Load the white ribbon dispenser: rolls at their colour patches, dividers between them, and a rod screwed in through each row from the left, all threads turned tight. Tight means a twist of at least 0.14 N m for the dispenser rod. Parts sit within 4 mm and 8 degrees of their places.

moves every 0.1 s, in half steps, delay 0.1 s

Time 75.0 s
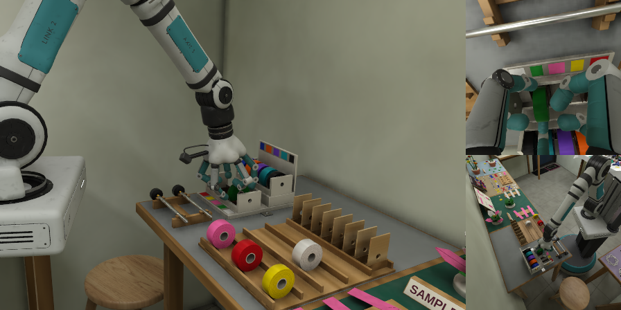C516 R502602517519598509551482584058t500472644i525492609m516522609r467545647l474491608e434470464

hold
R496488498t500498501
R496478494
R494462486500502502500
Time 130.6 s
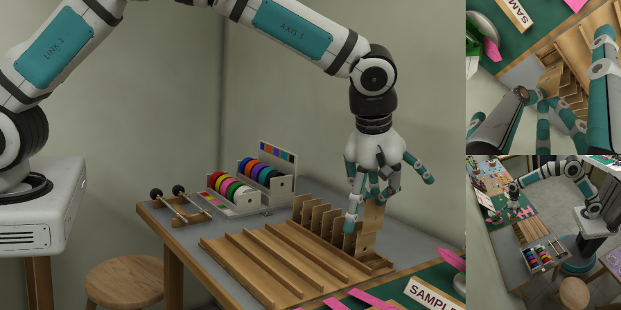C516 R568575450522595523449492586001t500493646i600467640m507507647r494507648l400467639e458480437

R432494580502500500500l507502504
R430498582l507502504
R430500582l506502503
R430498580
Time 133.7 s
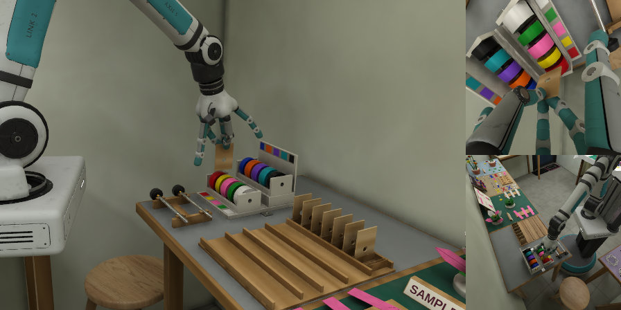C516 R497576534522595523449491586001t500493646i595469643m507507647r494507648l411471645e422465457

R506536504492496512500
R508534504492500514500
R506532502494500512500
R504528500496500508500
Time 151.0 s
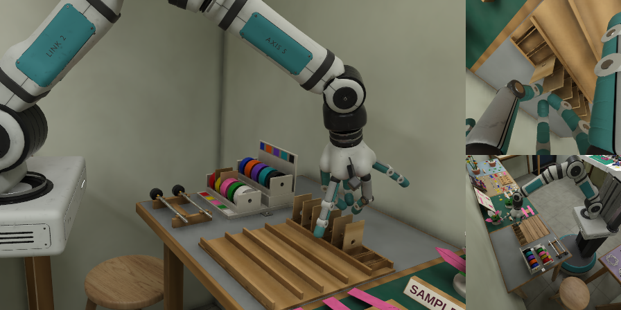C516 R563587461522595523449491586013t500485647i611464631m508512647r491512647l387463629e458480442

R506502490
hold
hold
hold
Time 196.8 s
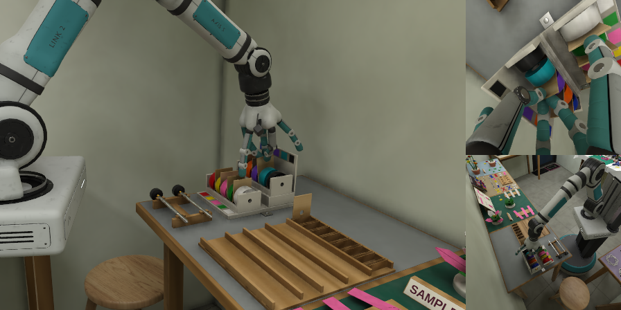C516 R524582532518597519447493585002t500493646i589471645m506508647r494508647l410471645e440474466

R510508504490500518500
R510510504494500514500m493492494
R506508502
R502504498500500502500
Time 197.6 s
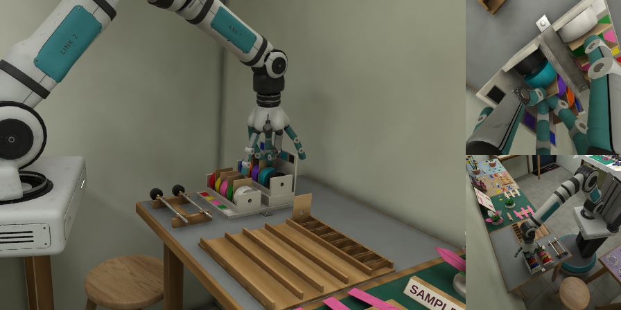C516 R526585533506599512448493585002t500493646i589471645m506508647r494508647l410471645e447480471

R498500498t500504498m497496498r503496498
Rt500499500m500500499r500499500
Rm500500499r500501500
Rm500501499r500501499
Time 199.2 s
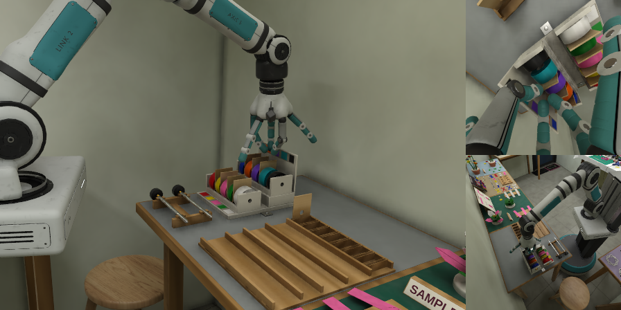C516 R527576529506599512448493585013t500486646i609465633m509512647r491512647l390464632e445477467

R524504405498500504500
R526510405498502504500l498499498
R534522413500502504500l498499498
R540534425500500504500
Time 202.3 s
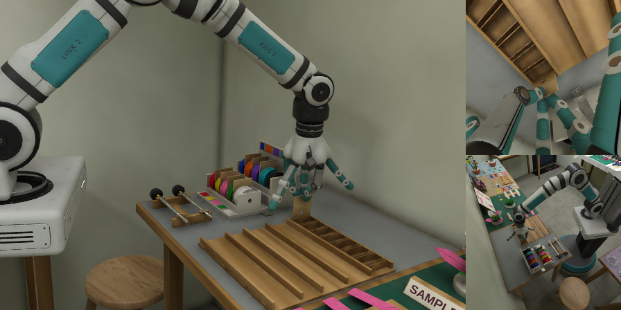C516 R544594495502599511449492586004t500491648i613464629m507508650r493508650l391465632e458483458

R498490498t500510494i494502505m494493491r507493491l502500501
R498478498l505501504
R498462498i494502505l506502505
R496450498t500507496i494502505r506492494l504502503
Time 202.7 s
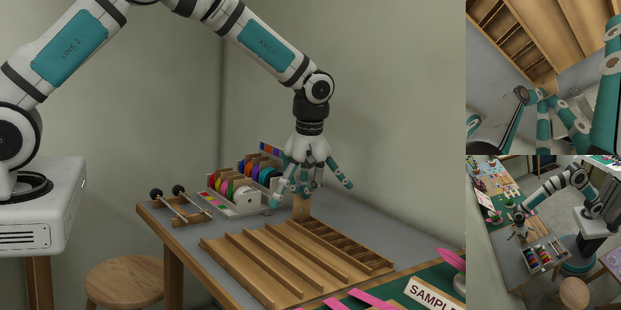C516 R544592495502599511449492586002t500493646i608465633m506507648r494507648l394465636e458482458

R494434500i494502505l503501502
R490424502i494502504
R488416510i494502504
R484418522500500502500i493502504
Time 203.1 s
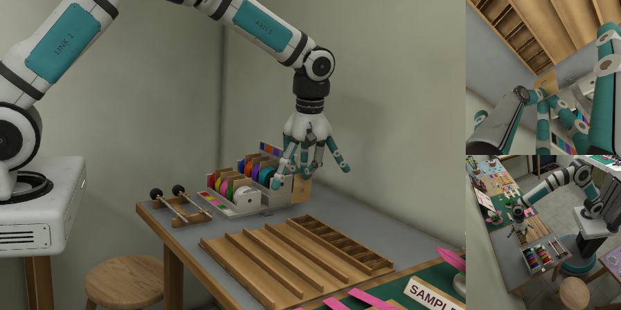C516 R543581496502599511449492586002t500493646i603467638m506507647r494507648l401468641e453478456

R477444547i493502504
R470474573i493502504l497499498
R466492587i494502503
R466498587
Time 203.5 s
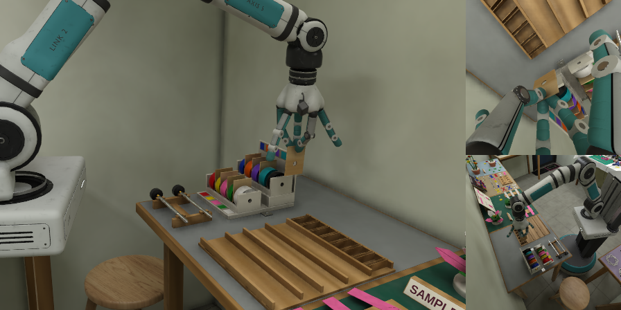C516 R539567503502599511449491586002t500493646i595469642m506507647r494507648l403468642e448476459

R470502575
R475504559
R481506538
R488506520
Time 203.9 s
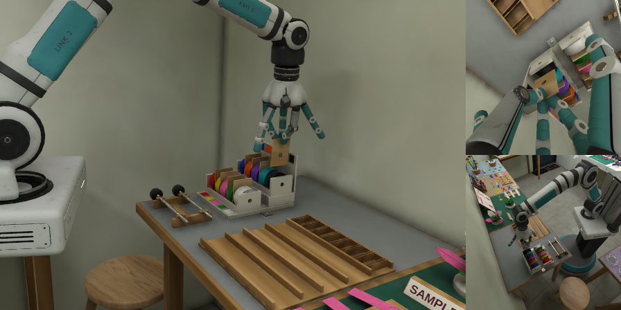C516 R532568523501599510449492586002t500493646i590471644m506507647r494507648l401468641e447477465

R494504508
hold
R498498498
hold
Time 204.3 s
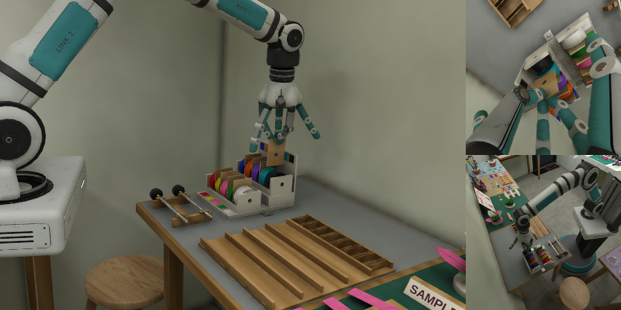C516 R530569526501599511449491586002t500493646i590471644m506507647r494507648l401468641e447477466

R498500496502500498500
R496512496502498490500
R492526496502496484500
R490532494504498482500
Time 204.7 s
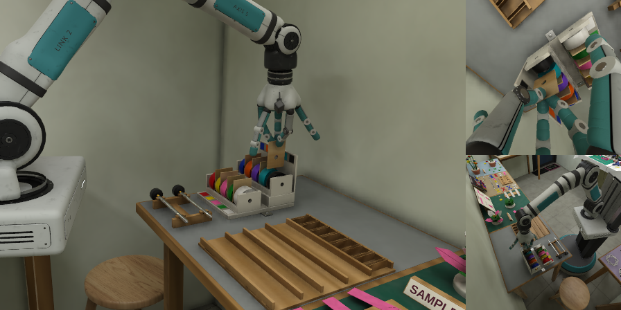C516 R530571526506599512448493585002t500493646i590471644m506507647r494507648l401468641e446477466

R490534492506500484500
R490532494508500486500
R492530496506500490500
R496524496
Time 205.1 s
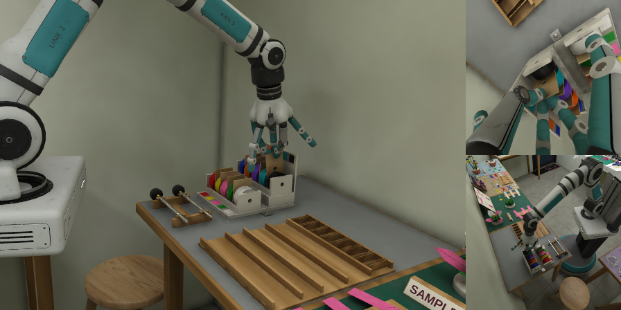C516 R529579525516597517447494584002t500493646i590471644m506507647r494507648l401468641e442474464

R498518496
R496510496
R494502496498500504500
R500500500494500510500
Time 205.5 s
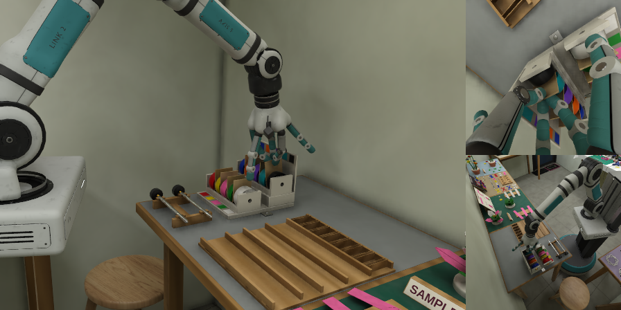C516 R528583524517597517447494585002t500493646i590471644m506507647r494507648l401468641e442474464

R508504502490500516500
R510508504490500518500
R510510504494500514500
R506508502
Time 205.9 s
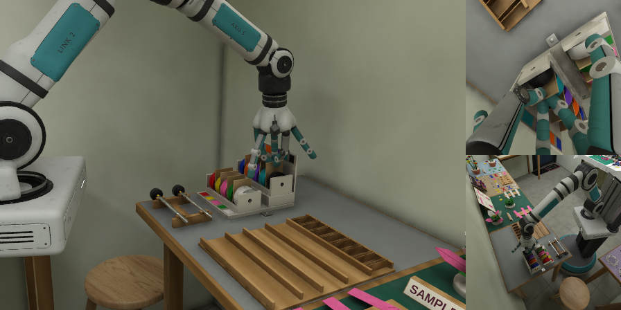C516 R530584525506599510447495585002t500493646i590471644m506507647r494507648l401468641e447478467

R502504500500500502500
hold
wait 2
R498500498t500504498m497496497r503496497l499500500
Rt500501500m500499500r500499500
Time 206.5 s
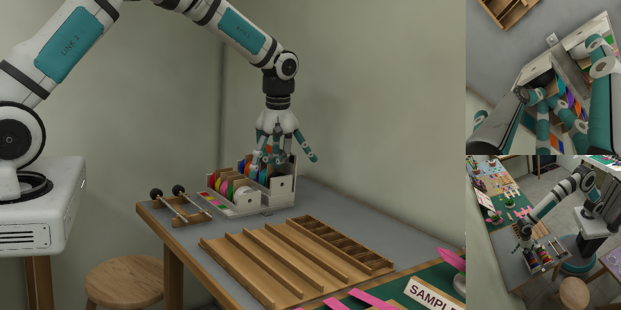C516 R530586526504599510448494585002t500493646i590471644m506507647r494507648l401468641e450480469

R498500498t500499500m500501500r500501500
Rm500501500
Rt500499499m500501499r500501499l501500501
R498496498t500499499m501501499r499501499
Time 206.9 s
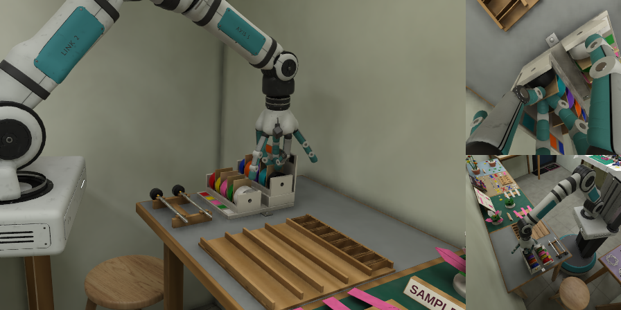C516 R530586526504599510447494585005t500491647i590471644m507509648r493509648l401468640e450480469

R498494498t500495499i501500499m502503499r497504499l500499500
R500492498t500495500i511496494r498503499l493498495
R500486498t500496501i516495490m501502500l490497493
R498480496m500501500r500501500l493498495
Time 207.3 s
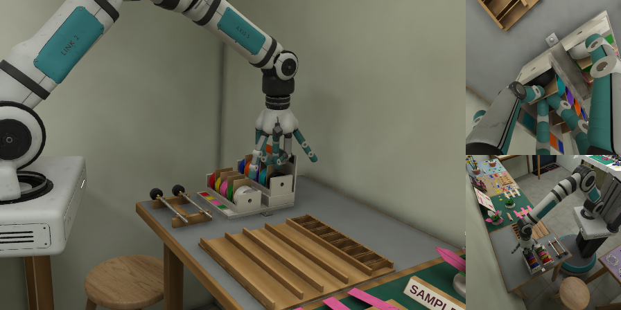C516 R530586526504599510447494585009t500489646i591471644m508510647r492510647l401467641e450480469

R498470496i512496491l496499496
R496460498i508497494l496499496
R486452498i506498495l494498494
R472448493i503499497l494498495
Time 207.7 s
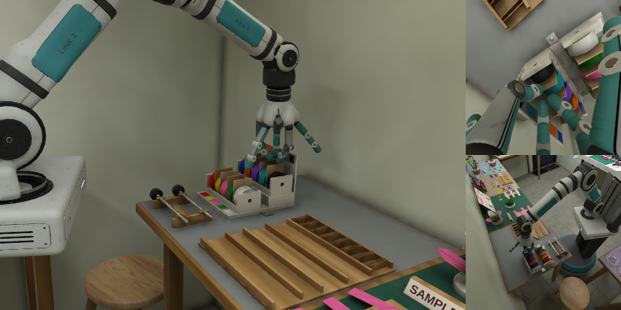C516 R530579526504599510448494585013t500486647i609465632m509512647r491512647l394465635e448479468

R452452491
R438462491i504499496l498499498
R448474491i504499496
R468484493i504499496
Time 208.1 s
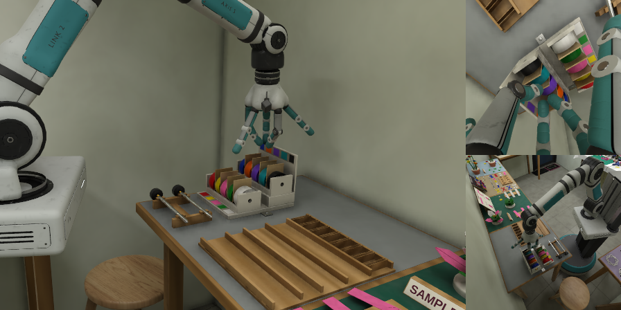C516 R523571525505599510447494585013t500486647i609465633m509512647r491512647l387463629e439472463

R486492496i504499496
R494496498i504499496
Ri504498496
hold
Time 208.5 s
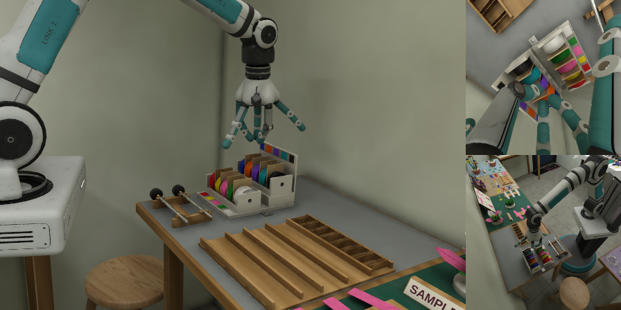C516 R517568524504599510448494585013t500486647i609465632m509512647r491512647l387463629e436470462

hold
Ri503499497l500500501
Rt500506499i492503507m501501502r500501502l506503506
Rt500520495i464514522m502504505r501501503l539516524
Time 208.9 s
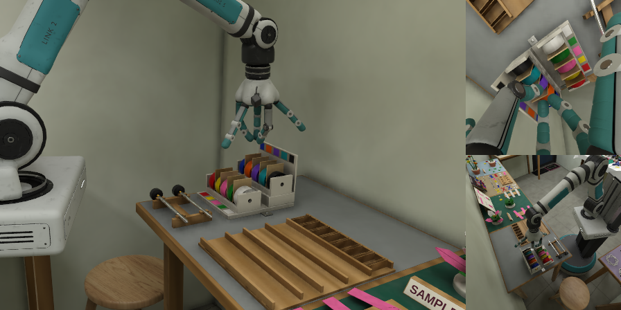C516 R517568524504599510448494585013t500486647i611464631m509512647r491512647l387463629e436470462

Rt500529490i439524526m502504506r498507507l564526528
Rt500530487i430527518m502505505l571529519
Ri450519508m501502503r499504504
Rt500510493i471511500r500501501l527511499
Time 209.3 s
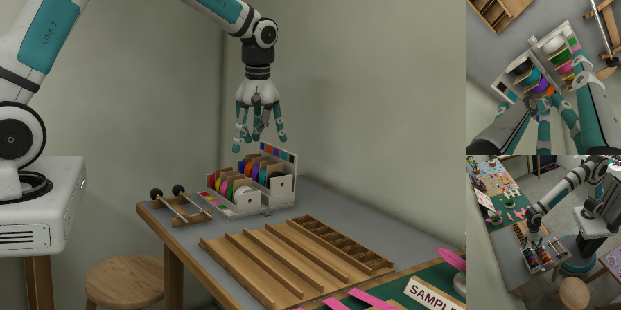C516 R517568524504599510448494585015t500508641i573479654m511516652r490517652l431481655e436470462

Rt500505496i487505498m502502501r499503501l505502500
Rt500500501i487504495m500500498r500499498l510502496
Rt500491507i488502484m499498486r500498487l505499488
Rt500486509i492499467m500500468r500496467l505496467
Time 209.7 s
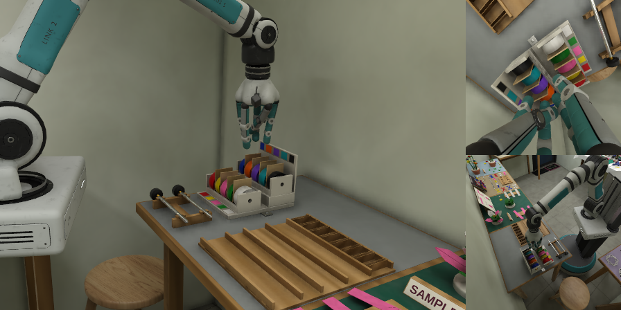C516 R517568524504599510448494585030t500523632i531494656m513518654r489520655l472497656e436470462

Rt500483510i499496458m503503459r495503459l496493456
Rt500485509i507495468m504507470r496506468
Rt500487508r498507483l492496482
Rt500492505m503505497r498505496
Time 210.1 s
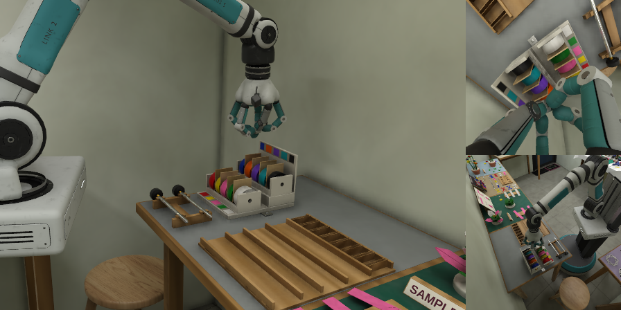C516 R517568524504599510448494585018t500508642i520494614m513517616r486517616l479493614e436470462

Ri503499498m502503497r498503497l498499498
Rt500491504m497496502r503496502
Rt500489504m497496502r503496502
Rt500489504m497496502r503496502
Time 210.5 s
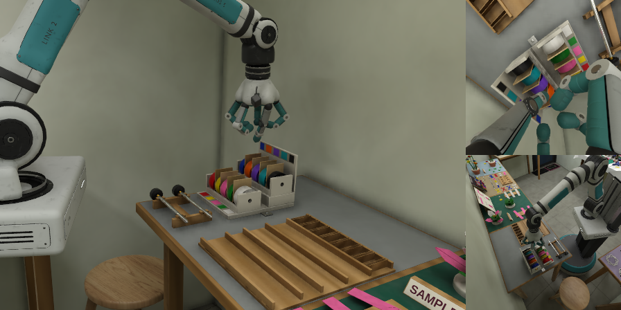C516 R517568524504599510448494585019t500500647i526492609m515521611r485521611l475492608e436470462

Rt500489503m497496501r503496501
Rt500489503m497496501r503496501
Rt500489502m497496501r503496501
Rt500489502m497496501r503496501
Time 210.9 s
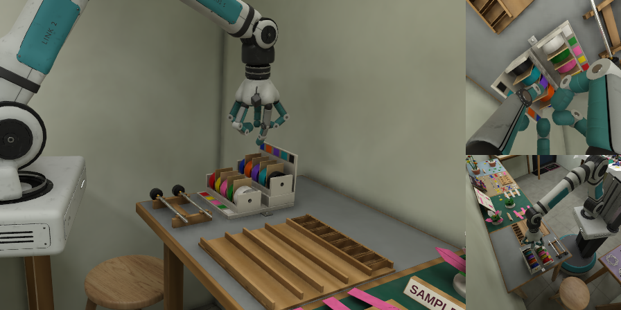C516 R517568524504599510448494585019t500486651i526492609m512516614r489516614l474491608e436470462

Rt500489502m497496501r503496501
Rt500489501m497496501r503496501
Rt500489501m497496501r503495501
Rt500489500m497496501r503495501
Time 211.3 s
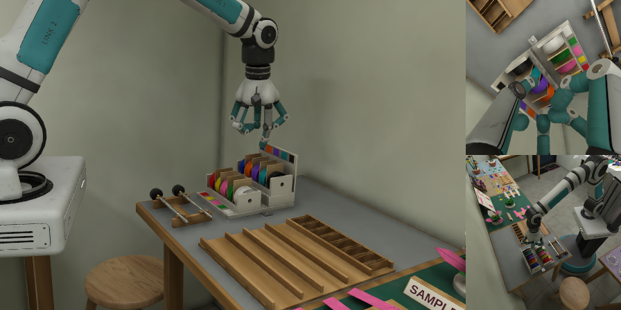C516 R517568524504599510448494585021t500473654i526492609m508511616r492511615l474491608e436470462

Rt500489500m497496501r503495501
Rt500489500m496496500r504496500
R496498498t500489499m496496500r504496500
R488500498500508498500t500489499m495496500r505496500
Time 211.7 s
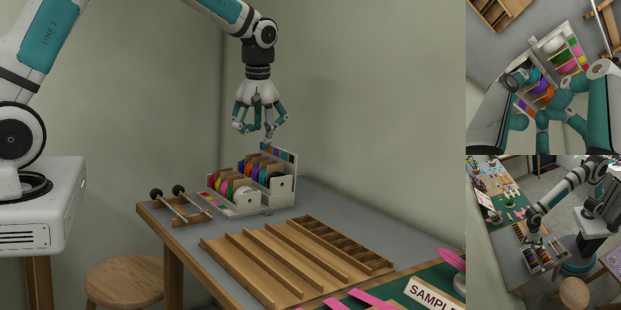C516 R517568524504599510448494585024t500459654i526492609m507507619r493506617l474491608e436470462

R476502497502516496500t500489498m495497500r505497500
R462506497504526494500t500494498m495497500r506497500
R452508497506532492500t500499498m494497500r506497500
R448508497506534492500t500503499m494497500r506497500
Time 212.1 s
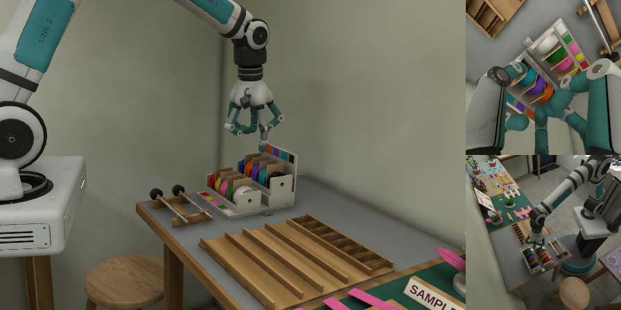C516 R513569524508599510457494590029t500447652i526492609m506504622r494503621l474491608e432468460

R450508499506534492500t500505499m494497500r506497500
R450508499506536492500t500506498m494497500r506497500
R450510499506536492500m494497500r507498500
R448510497506534492500t500504498m494497500r507498500
